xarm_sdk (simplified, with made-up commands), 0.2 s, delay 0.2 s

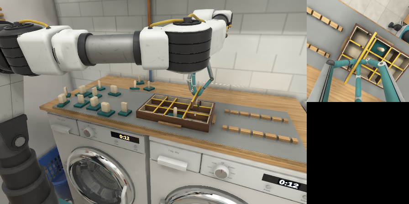R 473 -561 118, -3 -1 -100, 1 100 -1, 1, tips 0 -9 197, 3 4 197, -4 4 197. Base. Camera -274 -678 427, 83 36 -43, 39 -92 -2
arm.set_servo_cartesian([472.7, -561.1, 118.4, -179.2, -1.6, 179.5])
arm.set_gripper_position(2)
arm.move_thumb(0.0, -8.9, 197.4)
arm.move_index(3.4, 4.1, 197.3)
arm.move_middle(-4.0, 4.2, 196.8)
base.move(0.0, 0.0, 0.0)

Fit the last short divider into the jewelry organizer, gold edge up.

arm.set_servo_cartesian([467.0, -568.6, 78.7, -178.9, -1.9, 180.2])
arm.set_gripper_position(158)
arm.move_thumb(0.0, 14.5, 187.4)
arm.move_index(-23.4, -13.8, 181.7)
arm.move_middle(21.9, -13.4, 181.8)
